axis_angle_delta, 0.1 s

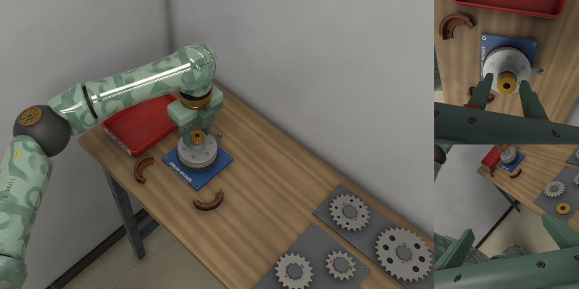R 392 -57 1081, 16 77 -62, 87 -41 -29, 110. L 600 415 924, 0 -2 -100, 100 3 0, 43. Camera 279 -40 1673, 37 44 -82, 79 -61 3

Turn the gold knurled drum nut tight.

left position: 0.1 -0.1 0.0; rotation: 0.00 0.02 1.00 28.0
